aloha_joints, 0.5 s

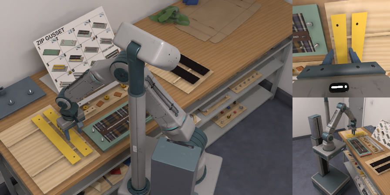R joints -84 34 6 105 -5 41 31, 71 506 56, 0 1 -100, -88 47 0, 49. Torso joints 472. Base. Camera -816 -141 1379, 65 23 -72, 34 -94 0
[-1.473, 0.593, 0.099, 1.825, -0.087, 0.717, 0.542, 0.45, 0.472, 0.000, 0.000, 0.000]

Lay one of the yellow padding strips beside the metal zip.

[-1.478, 0.645, 0.094, 1.831, -0.096, 0.660, 0.549, 0.45, 0.472, 0.000, 0.000, 0.000]
